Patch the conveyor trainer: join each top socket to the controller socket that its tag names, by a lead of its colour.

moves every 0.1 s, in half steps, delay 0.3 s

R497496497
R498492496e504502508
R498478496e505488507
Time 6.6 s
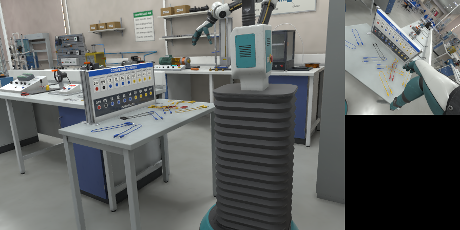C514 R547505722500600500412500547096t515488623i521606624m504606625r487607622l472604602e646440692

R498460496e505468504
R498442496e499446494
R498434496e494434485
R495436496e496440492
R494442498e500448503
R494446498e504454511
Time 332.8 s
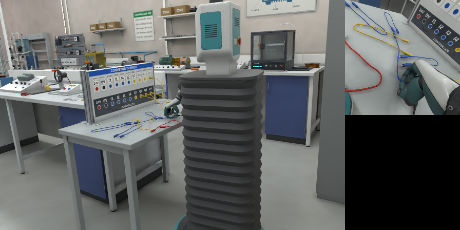C514 R491620697497599486402500519000t518536605i520549607m507544565r491540558l479541553e582561658

Rr499501499
R500498497r500502499
R500484497
R497464497
R487442503
R477432507t501508497i502493495
R463432514t500505498i501495497
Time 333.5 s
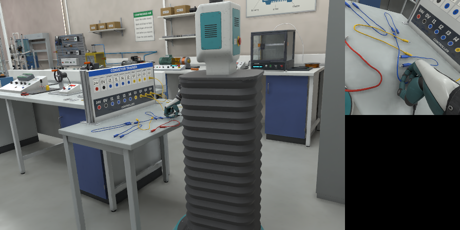C514 R491619697497599486402500519000t518536605i520549607m507545563r490543556l478542551e582561658

R455438520
R448446530
R448456535
R454468535
R463476530
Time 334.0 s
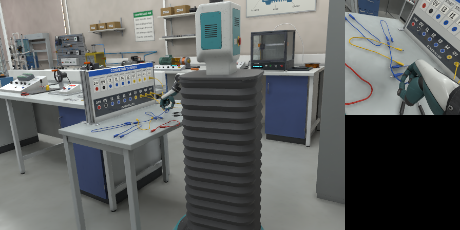C514 R484605700497599487402500519000t518536606i520549607m507545563r490543556l478542551e579560662

R478484518
hold
R498496499
hold
hold
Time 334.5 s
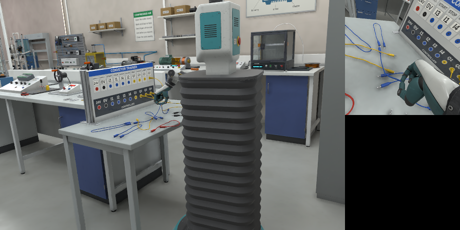C514 R475599707498599486402500519000t518536606i520549607m507545563r490543556l478542551e568559668

R487500510
R471504523
R454510538
R448516545
R444520550
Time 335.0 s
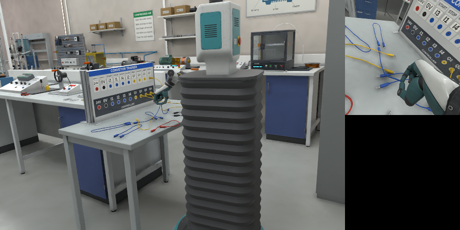C514 R474599708497599486402500519000t518536606i520549607m507545563r490543556l478542551e567559668

R446524551t500506497i501494496
R448532548t501508497i502493496
R455540546t501509496i501492494
R465550541t501510496i501491494
R471556536502500501500t501511495i502490493
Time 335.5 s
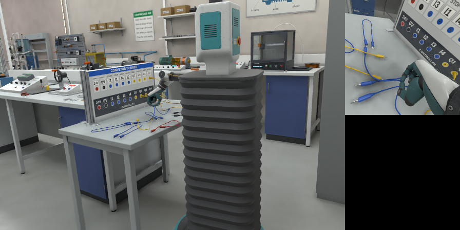C514 R462604720498599486402500518000t518536606i520549607m507545563r490543556l478542551e550555672

R484554526t501511494i502489492
R492544517
R499526507t501511495
Rt501509496i502492495
R504498498t501505498i501494497
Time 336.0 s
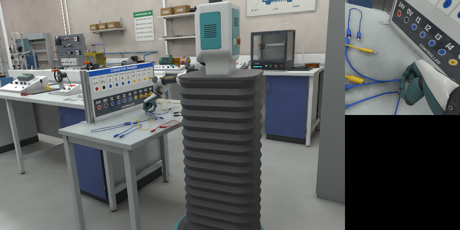C514 R454617729497599486402500518000t518538605i520548606m507545563r490543556l478542551e533546677

Ri501495497
hold
hold
hold
R503494497
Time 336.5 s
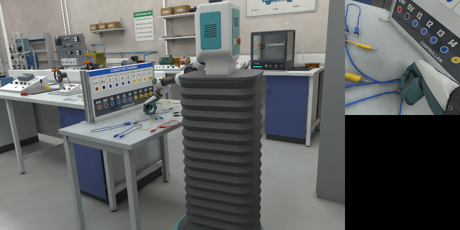C514 R454620729497599486402500518000t518538606i520547607m507545563r490543556l478542551e530544678

hold
hold
hold
hold
hold
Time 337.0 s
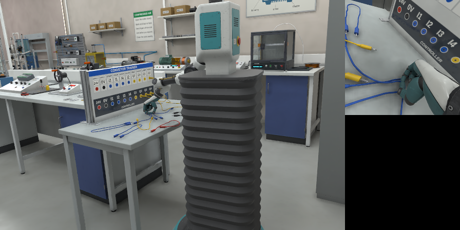C514 R454619729497599486402500518000t518538606i520548607m507545563r490543556l478542551e530544678

R503496497t500502499i500500498m500500502r500500501l501499501
Rt500495501i499510501m500497504r500499504l501498504
Rt500489502i498518501m500499506r500498509l500499505
Rt500488501i498518501m500500509l500498507
Ri498515500
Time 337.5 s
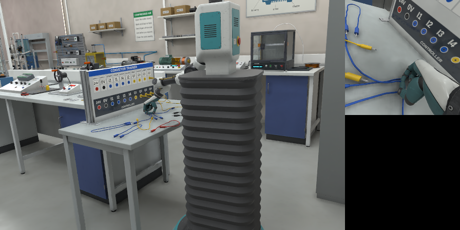C514 R454619729497599486402500518000t517538605i520549606m507545564r490543557l478541551e530544678

Ri498510500m499500505r500500502
Rt500499500i499504500
hold
Rt500506498i501494498m500500499r500500499
Rt501512496i502488496m501500497r500500497l501501498
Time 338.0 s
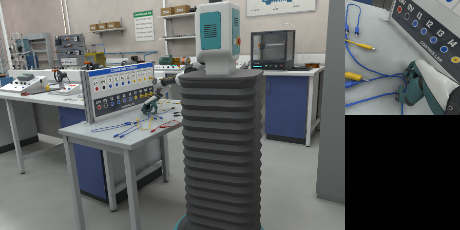C514 R454619729497599486402500518016t517526606i517570607m506544573r490541565l478539559e530544678

R500494497t502517493i503484493
R500492497t500495501i500502502m500500502r500500502l500500501
R500486497m500500502r500500502
R503480497i498509505m500500502
R503468497t499495502r500500501
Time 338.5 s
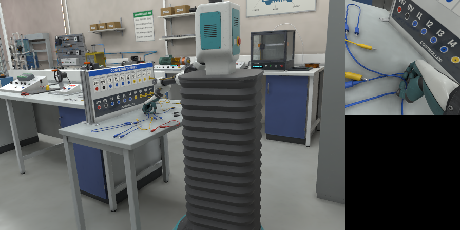C514 R454619729497599486402500518000t518539602i519558602m507543571r490541563l479540557e530544678

R503458497
R501446498
R501444498
R500456497
R501478496
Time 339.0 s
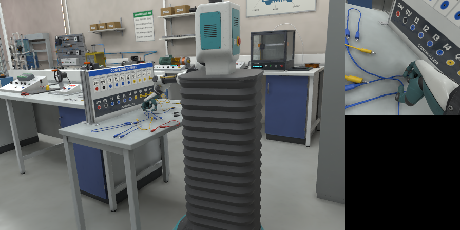C514 R454613729497599486402500518014t517526606i517568608m507543574r490541566l478539560e533546677

hold
hold
R511484496494502495500t501504500i501496500
R522474498488504490500t501504499i501497499
R544468500483510483500t501513495i502489495m500501498r500500498l501500498
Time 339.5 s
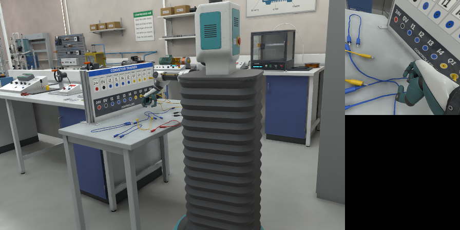C514 R454607729497599486402500518014t517526607i517568608m507543574r490541566l478539560e536547678

R558472501480514476500t500502499i500496499m500501500r500499500l501500500
R572478504479520472500t501510495i502489495m500500498r500500498l500500498
R573484508480522471500t500497501i500500501m500500501r500500501l500500501
R574488513483526471500t500496503i499505503m500500502
R571488517484526472500t499493504
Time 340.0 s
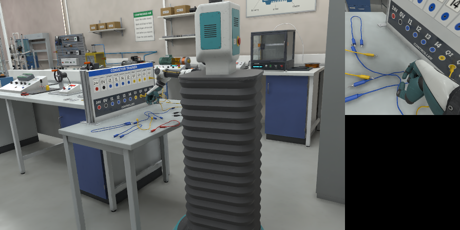C514 R463602729508597475404514524002t518534604i519559605m507544573r490540565l479539559e539547680

R573488518487528472500
R571490517490530471500
R570490518491532472500
R567490518491532472500
R567492518493532474500
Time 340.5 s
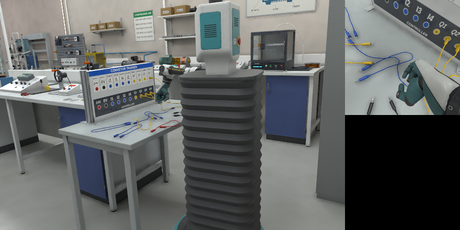C514 R481600733522589459418539541008t517531607i518563608m507544575r490540566l479539560e546546685

R567492518496532473500
R569494520499534473500
R568492521499534473500
R567494518499534473500
R567492518500534474500
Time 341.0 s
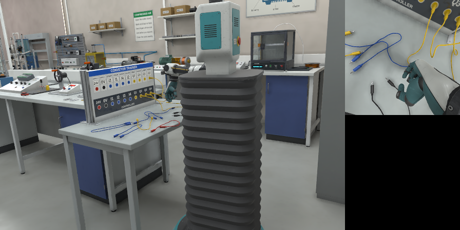C514 R497598737528580448442558557008t517530607i518563608m507544575r490540566l479539560e552544689

R566492517503534474500
R565492519504534475500
R566494517504534475500
R566494517504534475500
R565494519506534477500
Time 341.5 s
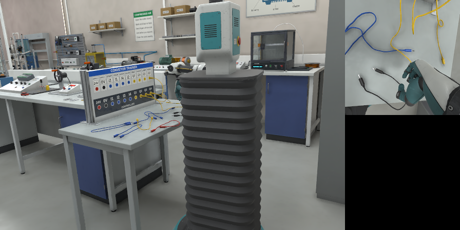C514 R513597742528575440473566570008t517530607i518563608m507544575r490540566l479539560e558543692

R563494517507534475500
R565492519509534476500
R564492516510534478500
R564492516512534476500
R564494516512534476500
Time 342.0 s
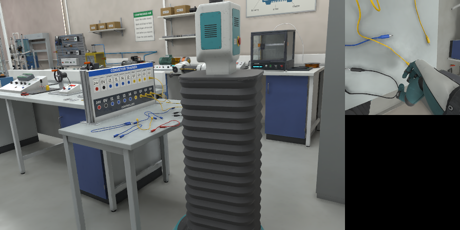C514 R528597747525572436507565576008t517530607i518563608m507544575r490540566l479539560e564541694

R561494516513532477500
R560494515514530480500
R548494510514524483500
R537492509510518488500
R520494504506510492500
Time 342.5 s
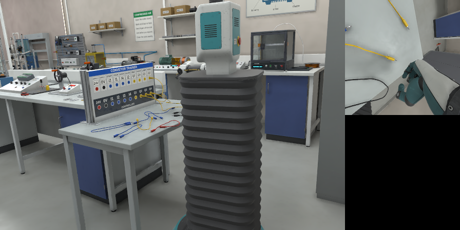C514 R543596752520575437539553575008t517530607i518563608m507544575r490540566l479539560e569539696

R508496499
hold
hold
hold
hold
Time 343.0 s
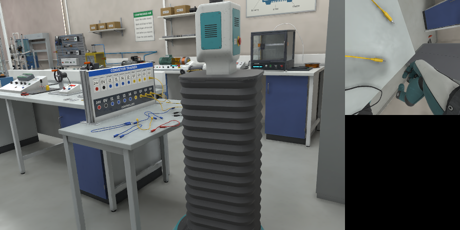C514 R549595754519577439551545573008t517530607i518563608m507544575r490540566l479539560e572538697

hold
hold
R497496497
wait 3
B500501501
B503508508
B506522522
B510538537
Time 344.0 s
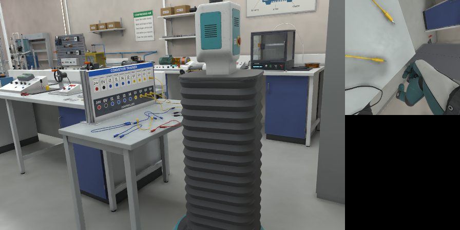C514 R549596754519577439551545573008t517530607i518563608m507544575r490540566l479539560e572538697

B513549549
B515556555
B515556556
B513551550
B510539540
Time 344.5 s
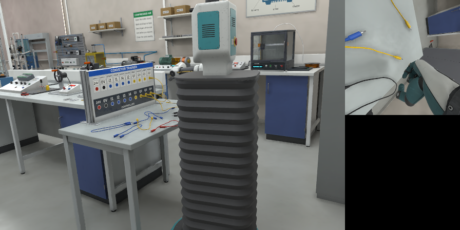C514 R525596742525577441544545577008t517530607i518563608m507544575r490540566l479539560e554538687

B506525525
B503511512
R506500505 B506510512
B513520524
B521535540
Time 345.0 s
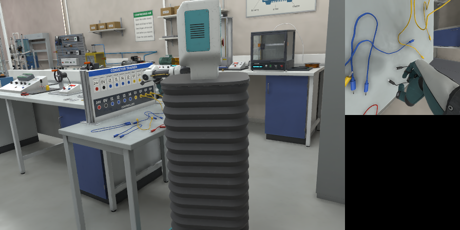C514 R486595716534577446531545584008t517530607i518563608m507544575r490540566l479539560e523538668

B526546551
B529552556
B528552556
B525545549
B518533537
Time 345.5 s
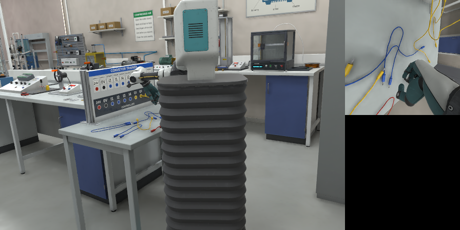C514 R461596701539577449522546586008t517530607i518563608m507544575r490540566l479539560e503538655

B511519522
hold
hold
hold
hold
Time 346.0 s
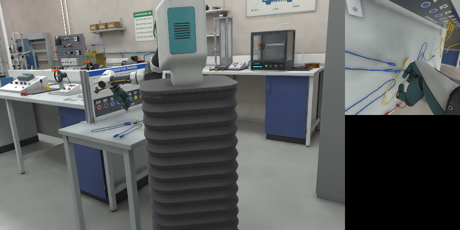C514 R426595669547577457509545589008t517530607i518563608m507544575r490540566l479539560e474538632

hold
hold
hold
hold
hold
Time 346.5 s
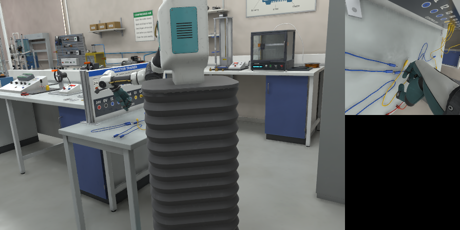C514 R426596671547577456509545589008t517530607i518563608m507544575r490540566l479539560e474538632

hold
hold
R506496499507506501500
R507496503513512500500
R514496508522518502500
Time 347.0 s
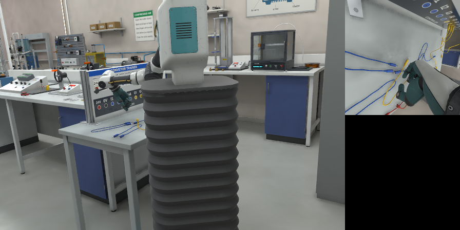C514 R426596670547577456509545589008t517530607i518563608m507544575r490540566l479539560e474538632

R514496511527524501500
R518496512532528502500
R518496512532530502500
R518498512530530504500
R518500512529532505500
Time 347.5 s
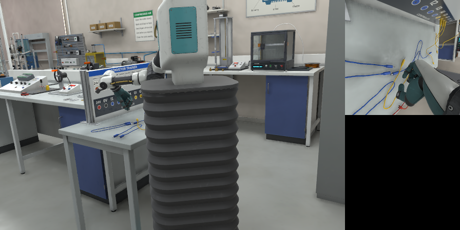C514 R428596672542582461518534592008t517530607i518563608m507544575r490540566l479539560e477539633

R518502512529534505500
R518502512529534505500
R515502510528534507500
R515502510527534509500
R514502511525534510500
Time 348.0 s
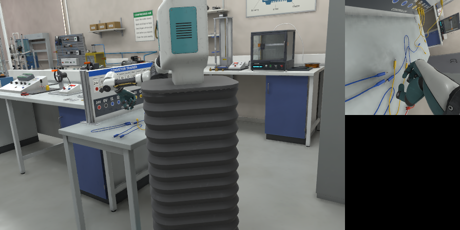C514 R431597676530592474541513590008t517530607i518563608m507544575r490540566l479539560e481540633

R511502512525534510500
R511500512525534510500
R511502509524536509500
R512504510524536509500
R511506509524536512500
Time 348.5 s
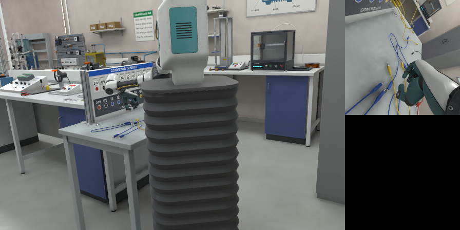C514 R434598680518598488564498576008t517530607i518563608m507544575r490540566l479539560e483541633

R511506509524534512500
R512506510524534512500
R512504510524534512500
R510506510526534513500
R510512510524534514500
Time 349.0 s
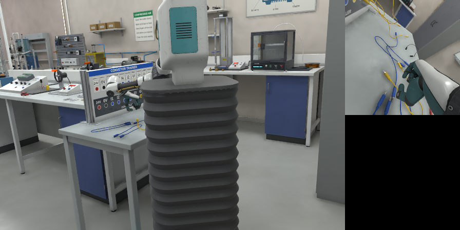C514 R436600683507600503584492554008t517530607i518563608m507544575r490540566l479539560e483541632

R507520511523530516500
R505524509519524518500
R505528507515516517500
R503518503510508510500
hold
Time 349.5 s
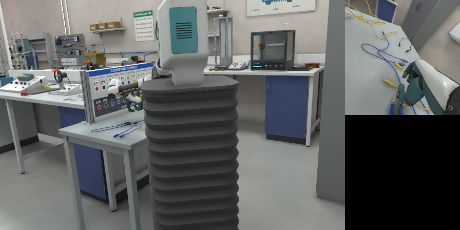C514 R438603687500598522596494527008t517530607i518563608m507544575r490540566l479539560e483543630

hold
R501496498
hold
R502504501
R499516504
R498530506500498500500
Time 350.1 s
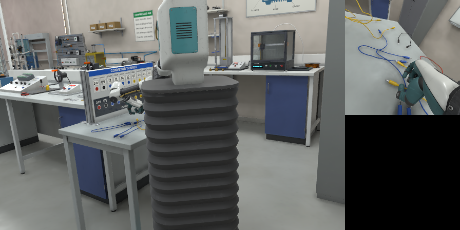C514 R438607688494596529598500520008t517530607i518563608m507544575r490540566l479539560e484544629

R497540507500496500500
R498542509
R499538507
R500528503
R500520500
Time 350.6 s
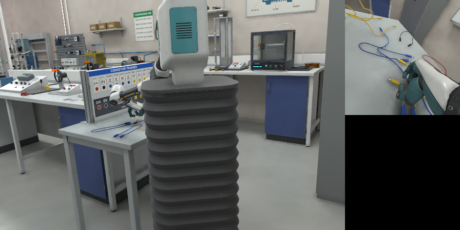C514 R438613690494596529598500521008t517530607i518563608m507544575r490540566l479539560e479545626

R500512500
hold
hold
hold
Rt501504501i501495500
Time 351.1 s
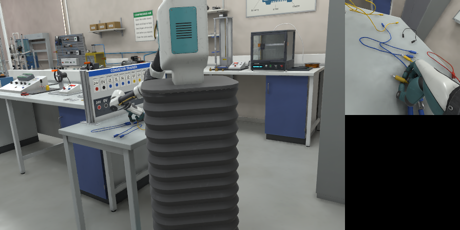C514 R437620692494596529598500521008t517531606i518563608m507544575r490540566l479539560e472545622

hold
hold
Rt500502500i500495500
Ri499500500
Rt500501499i500497498m500500499r500500499l500500499
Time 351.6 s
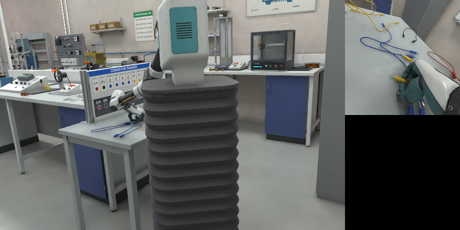C514 R437620692494596529598500522004t517533606i519560608m507544575r490540566l479539560e472545622

Rt501506497i501493496m500500497r500500497l500500497
Rt501510495i502490494l501500497
Rt501511495i502489495m500500497r500500497
Rm500500497r500500497l501501497
Rm500500497
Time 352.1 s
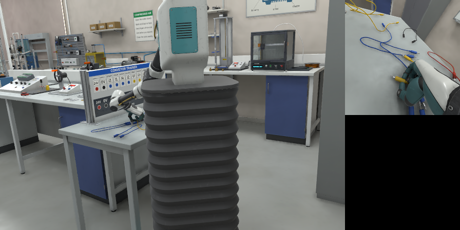C514 R437620692494596529598500522000t518535605i519557606m507544573r490540564l479539558e472545622

Rt501511495i502489495m500500497r500500497
Rm500500497r500500497l500500498
hold
Rm500500497r499501497l500500498
hold
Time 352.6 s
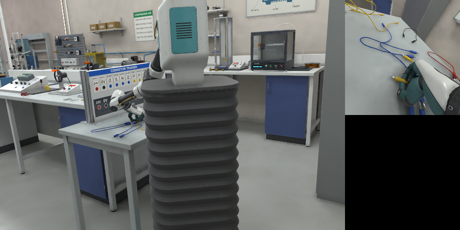C514 R437620692494596529598500522000t518535605i519556607m507544568r491540560l479540554e472545622

Rm500500497l500501499
R503498497
R503494497m500501498r500501499l500501499
R503486497
R503474497
R503462497t501508497i501492496r500502499l500501500
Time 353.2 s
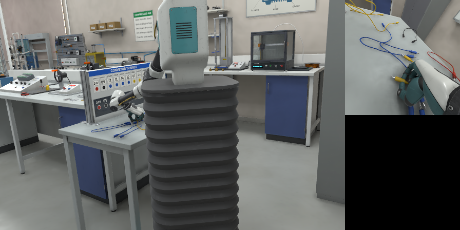C514 R437620692494596529598500522000t518535605i519556607m507544564r490541557l478541552e472545622

R501456496499508502500t501504499i501495498
R498450493497518503500
R492438494505526504500t501505498i501495497
R484426487514528501500
R480432476521514499500
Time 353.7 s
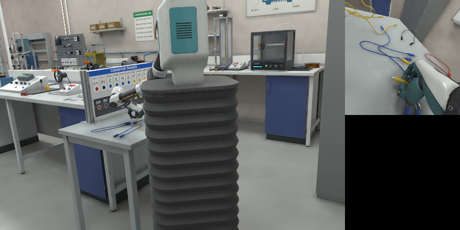C514 R437614691494596529598500519001t518535606i519556608m507545563r490543556l478542551e477545625

R475444464524496496500i501494496
R473456463522480498500t501507497i502493496
R468460469518474499500t501508496i502492495
R472468475513474500500t500507497i501493496
R475480477508478499500t500505498i500495497
